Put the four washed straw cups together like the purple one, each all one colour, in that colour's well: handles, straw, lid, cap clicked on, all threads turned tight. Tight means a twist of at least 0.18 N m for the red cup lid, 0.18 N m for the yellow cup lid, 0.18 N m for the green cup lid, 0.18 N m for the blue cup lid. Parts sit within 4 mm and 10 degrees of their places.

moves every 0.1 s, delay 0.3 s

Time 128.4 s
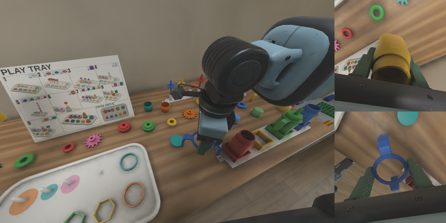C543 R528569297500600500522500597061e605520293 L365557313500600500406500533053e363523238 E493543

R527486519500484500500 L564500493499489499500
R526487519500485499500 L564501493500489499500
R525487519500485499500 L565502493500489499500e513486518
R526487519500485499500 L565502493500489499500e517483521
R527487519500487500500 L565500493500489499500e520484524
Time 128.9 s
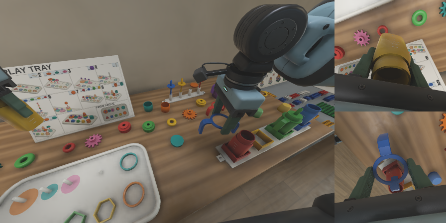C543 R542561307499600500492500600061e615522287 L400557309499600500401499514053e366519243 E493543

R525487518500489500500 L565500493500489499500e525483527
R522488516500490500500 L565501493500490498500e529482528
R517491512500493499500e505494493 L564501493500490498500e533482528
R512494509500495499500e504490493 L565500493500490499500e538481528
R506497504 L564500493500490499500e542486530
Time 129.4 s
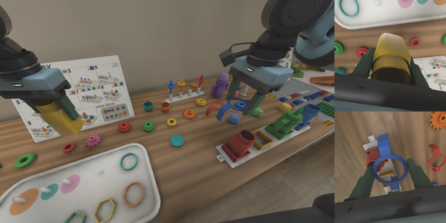C543 R556554318499600500468500595061e620524283 L435557305499600500400499492053e379510256 E493543

L564500494500491499500e541495531
L564501493499492499500e546495529
L563501493499492499500e550490523
L560502493500493499500e550489517
L554503494501494499500
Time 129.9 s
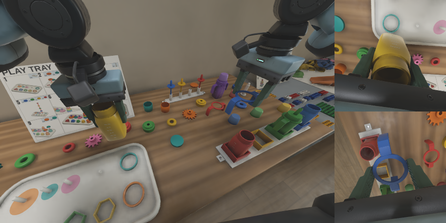C543 R560552321500600500462500592061e621521281 L470557301500600500403500475053e402503272 E493543

R500500500 L541506495500495499500
L528507497500497499500
L513505499
L503502500
hold
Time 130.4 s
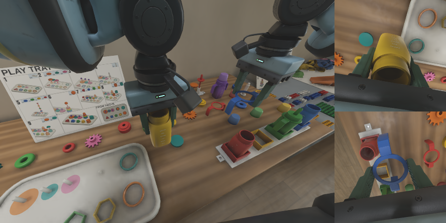C543 R560552321500600500462500592061e621521281 L498559298500600500407500463053e424500279 E493543

hold
hold
B500498500
B500495500
B501492500
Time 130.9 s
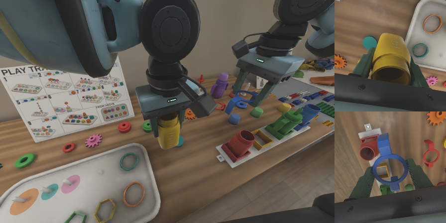C543 R560552321500600500462500592061e621521281 L500560298501600500407501463053e425500280 E493543

B501489500
B501485500
B501482500
B502479500
B502477500
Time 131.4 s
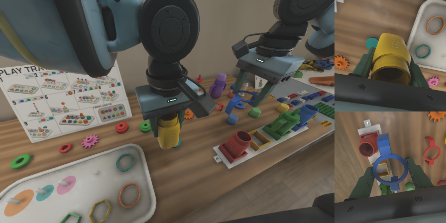C543 R560552321500600500462500592061e621521281 L500560298501600500407501463053e425500279 E493543

B502474500
B503472500
B503470500
B503468500
B503466500
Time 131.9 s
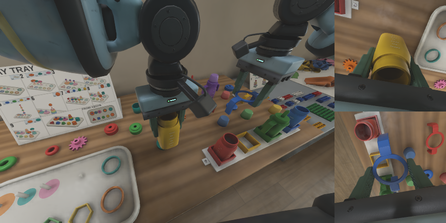C543 R560552321500600500462500592061e621521282 L500560298501600500407501463053e425500280 E493543

B503464500
B503463500
B503462500
B503462500
B503462500
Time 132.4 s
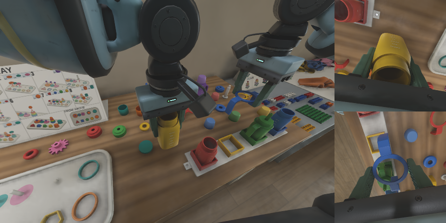C543 R560552321500600500462500592061e621521281 L500560298501600500407501463053e425500280 E493543

B503462500
B503461500
B503462500
B503463500
B503464500
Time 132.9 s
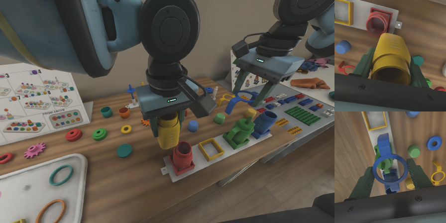C543 R560552321500600500462500592061e621521281 L500560298501600500407501463053e425500280 E493543

B503465500
B503467500
B503469500
B503471500
B502473500
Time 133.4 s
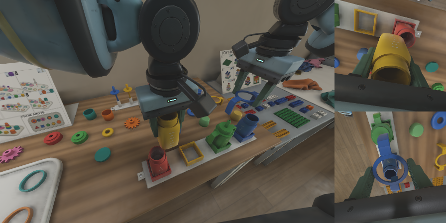C543 R560552321500600500462500592061e621521281 L500560298501600500407501463053e425500279 E493543

B502476500
B502479500
B501482500
B501485500
B501488500
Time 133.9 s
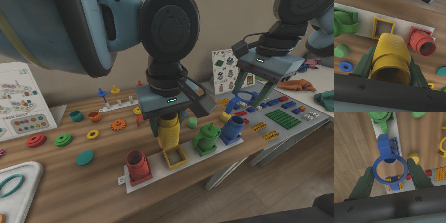C543 R560552321500600500462500592061e621521281 L500560298501600500407501463053e424500280 E493543

B501491500
B501494500
hold
hold
hold
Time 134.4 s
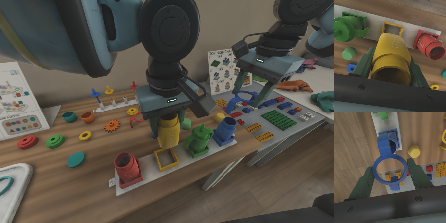C543 R560552321500600500462500592061e621521281 L500560298501600500407501463053e424500279 E493543

R498513499 L499512499
R498528499 L498527499
R497541500 L497539500
R495546500 L496543500e500515508
R496539499 L497536499e500512506
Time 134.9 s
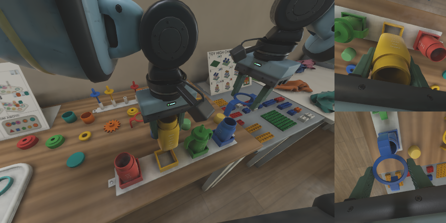C543 R560558320500600500462500592061e622524282 L499566297501600500407501463053e424503281 E493543

R498525499 L498524499
R499513499 L499512499
hold
L500500500500499501500
hold
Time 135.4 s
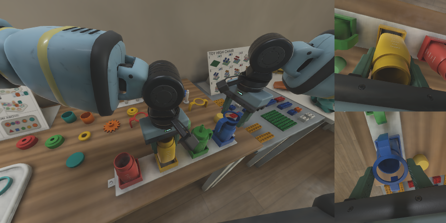C543 R558575320500600500462501592061e623531282 L498582297501600500407501463053e424509284 E493543

L500500500500500500500
R500500500 L500500500
R500504499501499500500 L500505501
R499508498501498500500 L501510502
R499509498e502499498 L501514502
